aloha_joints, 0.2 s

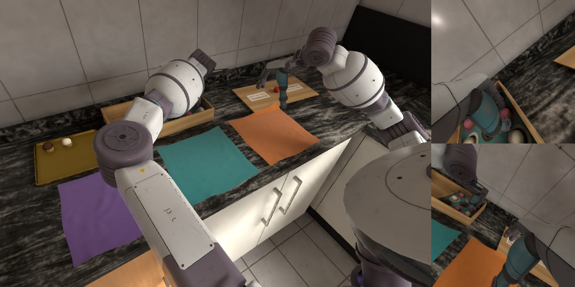R joints 108 52 -44 113 -118 100 -135, 746 -267 171, 0 0 -100, 100 0 0, 119, tips 21 -14 152, 30 130 154, 6 130 155. L joints 131 15 -94 67 68 -66 53, 976 -54 52, 0 0 -100, -100 9 0, 14, tips 22 -33 154, 23 -82 156, 8 -54 88. Torso joints 308. Base. Camera 166 326 662, 61 -38 -70, -47 -88 7
[2.295, 0.266, -1.638, 1.175, 1.186, -1.155, 0.922, 0.12, 0.022, -0.033, 0.154, 0.023, -0.082, 0.156, 0.008, -0.054, 0.088, 1.885, 0.916, -0.772, 1.965, -2.060, 1.739, -2.357, 1.00, 0.021, -0.014, 0.152, 0.030, 0.130, 0.154, 0.006, 0.130, 0.155, 0.308, 0.000, 0.000, 0.000]

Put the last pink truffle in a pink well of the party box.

[2.295, 0.266, -1.638, 1.175, 1.186, -1.155, 0.922, 0.13, 0.022, -0.032, 0.154, 0.023, -0.082, 0.155, 0.008, -0.054, 0.089, 1.885, 0.915, -0.772, 1.965, -2.060, 1.739, -2.357, 1.00, 0.021, -0.014, 0.152, 0.030, 0.130, 0.154, 0.006, 0.130, 0.155, 0.308, 0.000, 0.000, 0.000]
